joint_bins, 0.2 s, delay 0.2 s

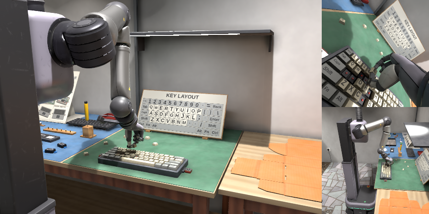R joints 114 -18 4 131 10 54 11, 371 -98 42, 1 0 -100, 100 -1 1, 6, tips 15 25 91, 15 51 92, 6 37 56, -9 35 50. Torso joints 808. Base. Camera -497 -587 421, 89 39 -22, 40 -92 -1

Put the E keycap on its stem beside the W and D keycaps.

125 134 130 127 128 130 122 0 128 128 128 128 128 128 128 128 128 128 128 128 128 128 128 128
